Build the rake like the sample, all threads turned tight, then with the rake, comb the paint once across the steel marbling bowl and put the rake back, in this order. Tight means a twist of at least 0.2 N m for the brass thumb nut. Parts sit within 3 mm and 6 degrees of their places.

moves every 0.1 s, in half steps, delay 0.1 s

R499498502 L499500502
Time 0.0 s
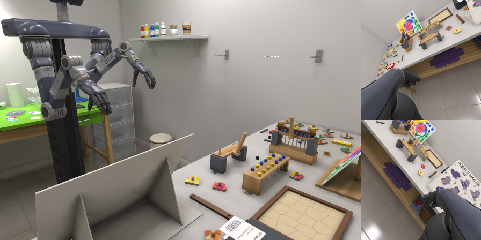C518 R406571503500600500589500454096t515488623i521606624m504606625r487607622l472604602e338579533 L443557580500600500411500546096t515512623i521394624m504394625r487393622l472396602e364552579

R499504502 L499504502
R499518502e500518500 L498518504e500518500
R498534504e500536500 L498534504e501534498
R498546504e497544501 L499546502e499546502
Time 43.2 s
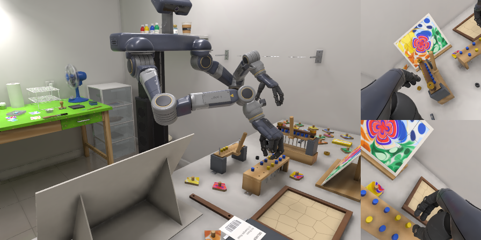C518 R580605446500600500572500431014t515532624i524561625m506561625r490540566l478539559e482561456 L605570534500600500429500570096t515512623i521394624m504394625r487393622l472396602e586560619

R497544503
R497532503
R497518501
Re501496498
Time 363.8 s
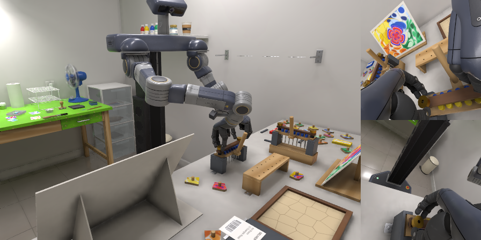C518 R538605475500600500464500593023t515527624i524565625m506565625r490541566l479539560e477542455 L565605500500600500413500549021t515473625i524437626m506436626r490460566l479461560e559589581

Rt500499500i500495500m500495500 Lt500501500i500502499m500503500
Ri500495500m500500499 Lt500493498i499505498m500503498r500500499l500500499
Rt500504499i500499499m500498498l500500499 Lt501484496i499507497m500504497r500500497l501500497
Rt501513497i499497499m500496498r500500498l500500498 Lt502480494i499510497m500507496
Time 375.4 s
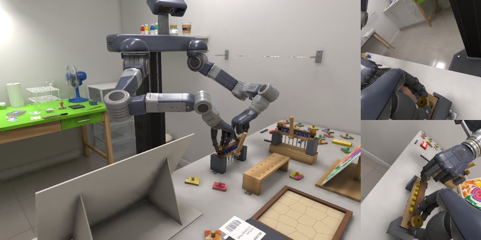C518 R538605474500600500582500557017t514530624i524563625m505561625r490543556l478542551e441555453 L565605500500600500600500503017t519471625i524441626m507438626r490457556l478458551e583562572

L497498501498508499500
Lt492482494i498509497m500507497
R500498504500504500500t507517495i498491497
R498500504500532500500e487492499
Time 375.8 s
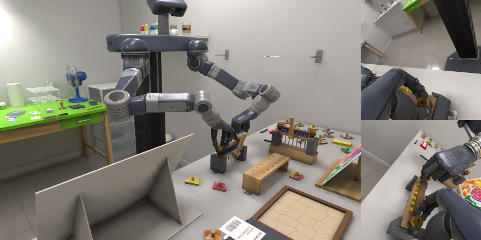C518 R538605474500600500584500554017t514530624i524562625m505560624r490543556l478542551e441555453 L565605501500600500600500499016t518470624i523443625m507437626r490457556l478458551e583562571

R498500504499568502500e473520512 Lt492483494i499506498
R498498504500566500500e478544525
R498498504501536498500
hold
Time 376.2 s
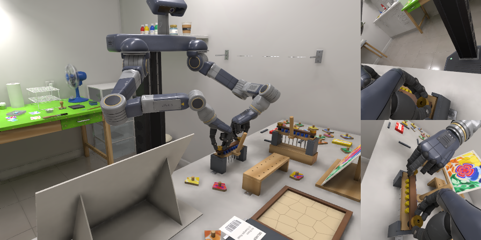C518 R538605474500600500598500522017t514530624i523563625m505560625r490543556l478542551e437560456 L565605501500600500600500499015t518470624i523443625m507437626r490457556l478458551e583561571

hold
Lt494487496i500504498m499506497
Lt498496499i500501499m500502499
Lt500501500i500499500m500499500
Lt500502500i499498500m500498500
Lt499503500i499497500m500497500
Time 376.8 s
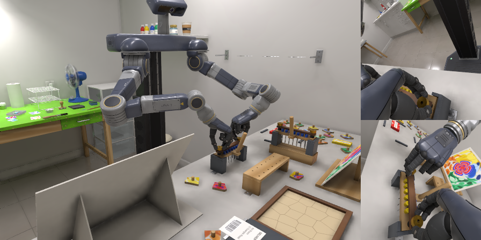C518 R538605474500600500598500521017t514530624i523563625m505560625r490543556l478542551e437560456 L565605500500600500600500499020t519473625i523441625m507435626r490457556l478458551e583561571

L498498499t498503500i499496500m500496500
Lt497507500i500489500m500494500r500502503l501502502
Lt497506500i500488500m499495500r500502506l500501503
Lt498502500i501493500m499497500r500501504l501502506
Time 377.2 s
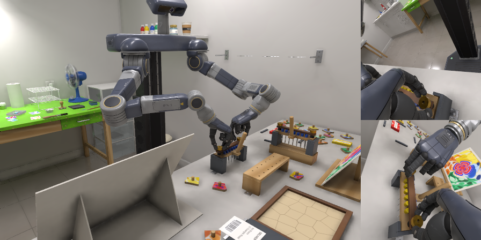C518 R538605474500600500598500521017t514530624i523563625m505560625r490543556l478542551e437560456 L565605500500600500600500499036t516479625i523428625m507429626r490459560l478459553e583561571

Rt507518494m501495498 Lt499499500i501499500r500500503l500501503
Lt499498500r500500502
L498498499m500501499l500500502
L500498496r500500502
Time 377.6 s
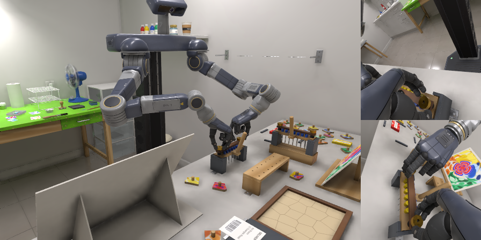C518 R538605474500600500598500521017t515530624i524563625m507561625r490543556l478542551e437560456 L565605500500600500600500499034t515478625i524429625m506429626r490459562l478460556e583561571

Lr500500502
Lr500500502l501500502
Lr500500502
hold
Lr500501501
Lr500501501
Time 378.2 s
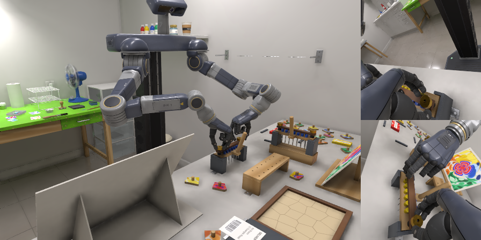C518 R538605474500600500598500521017t515530624i524563625m507561625r490543556l478542551e437560456 L565604499500600500600500499033t515478625i524429625m506430625r490460566l479460559e583561570

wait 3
R500500504500538500500e502544525 Lt500494500i500505500m500504500
R498500504500576500500
R498498504500566500500 Lt500494500i500505500m500504500
R501498503500530500500 L501498503t500499499i500505500m500504500
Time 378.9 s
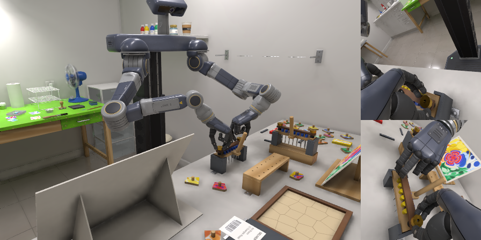C518 R538605474500600500599500488017t515531624i524563625m507561625r490543556l478542551e437568461 L565604499500600500600500499025t515474625i524433625m506433625r490460566l479460559e583561570

R501498503 Li500505500m500504500
Rt508517495i498490497m499493498 Li500505500m500504500
R501498503498504499500 Li499500500m500504500
R500498504500534500500 Lt500501500m500504500
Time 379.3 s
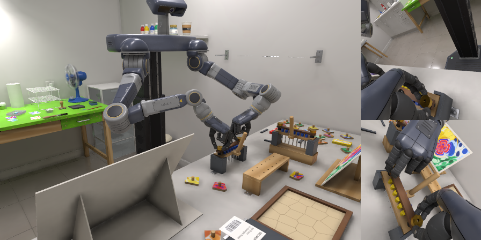C518 R538605474500600500598500481017t514530624i523563625m506561625r490543556l478542551e438569462 L565604499500600500600500499021t515474624i524437626m506438625r490460566l479460559e583561570

R498500504500574500500 Lm500504500
R500498504500568500500 Lm500505500
R500498504498534499500 Lm500505500
Rt510517494 Lt500498500i500502500m500501500
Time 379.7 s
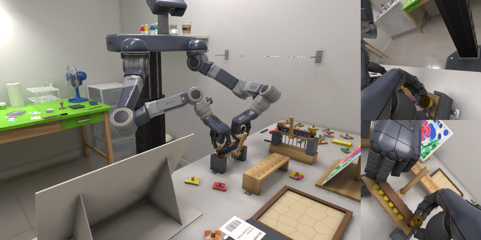C518 R538605474500600500583500445016t513530624i523563625m506561625r490543556l478542551e443575466 L565604499500600500600500499020t515475624i523436626m506442626r490460566l479460559e583561570

R501500503500502500500 Lt501493499i500504499m500502498r500500499l500500499
Lt501492499i500505499r500500497l500500497
R501498503 Lt501491498i500505498m499504498
R501498503500524500500 Lt501490498r500500497
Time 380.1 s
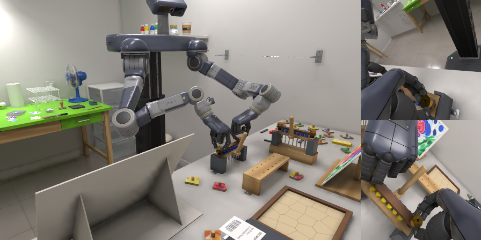C518 R538605474500600500583500444017t513530624i523563625m506561625r490543556l478542551e444575466 L565604499500600500600500499018t515473624i524438626m507442625r490460564l479460557e583561570

R501498503500566500500e561516516 Li499506498m500505498r500500497l501499498
R500498504500574500500 Lt501488497i499507498m500505498l501499498
R502498505498542499500 Lr500500497l501499498
Lr500500497l500500498
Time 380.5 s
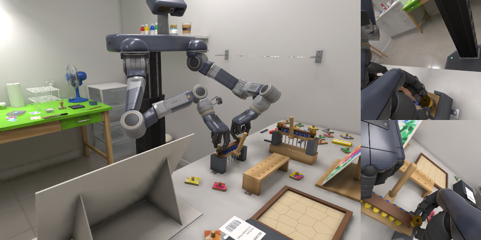C518 R538605474500600500556500417015t511531623i524563625m506559625r490543556l478542551e453578469 L565604499500600500600500499016t515472624i524438625m506444625r490460561l479459555e583561570

Li499508498l500500498
Li499507498r500499497l500500498
R499498502500500500500 Lm500504499l500499498
hold
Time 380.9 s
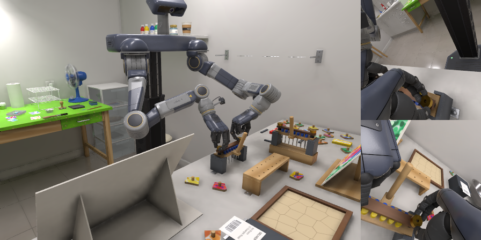C518 R538605474500600500556500417015t511531623i524563625m506559625r490543556l478542551e453578469 L565604499500600500600500499016t515472624i524438625m506444625r490460558l479459552e583561570

hold
Lr499499499
R499498502500500500500
hold
Lr500498499
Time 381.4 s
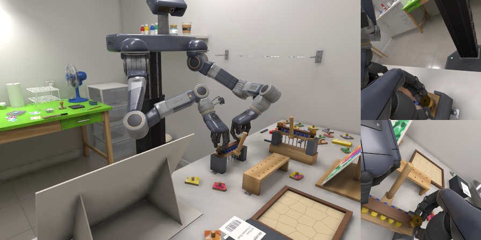C518 R538605474500600500557500418015t512531623i524563625m506559625r490543556l478542551e453578469 L565604499500600500600500499016t515472624i524438625m506444625r490458556l478458551e583561570

hold
Rt509512497i498492498m500497498 Lt500492498i499505499m500503499r500499500
Rt503503499i499498499m500499499 Lt500498500i500501500m500501500r500501500
Rt500499500i500501500m500501500 Lt500501500i500499500m500499500
Rt500498500i500502500m500502500 Lt500502500i500498500m500498500
Rt501497500i500503500m500504500 Lt500503500i500497500m500496500
